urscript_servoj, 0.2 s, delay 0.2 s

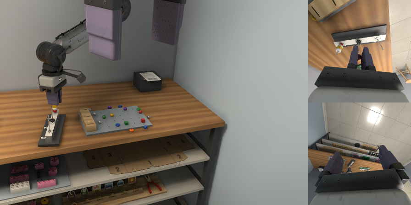R joints 76 21 -70 72 -107 99 -133, 632 -125 528, 0 0 -100, 0 -100 0, 94. L joints -9 42 -85 114 -6 -71 -64, 5 165 130, 0 0 -100, 47 -88 0, 13. Torso joints 655. Base. Camera 855 -385 610, -54 73 -43, 78 62 8
servoj([1.3287, 0.3693, -1.2294, 1.2595, -1.8660, 1.7351, -2.3141]) # right
rq_move(0) # right
servoj([-0.1537, 0.7373, -1.4805, 1.9868, -0.1008, -1.2448, -1.1206]) # left
rq_move(220) # left
set_torso([0.655])
set_base([0.000, 0.000, 0.0000])

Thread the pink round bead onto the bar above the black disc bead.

servoj([-0.1523, 0.7345, -1.4813, 1.9771, -0.0991, -1.2376, -1.1230]) # left
rq_move(254) # left
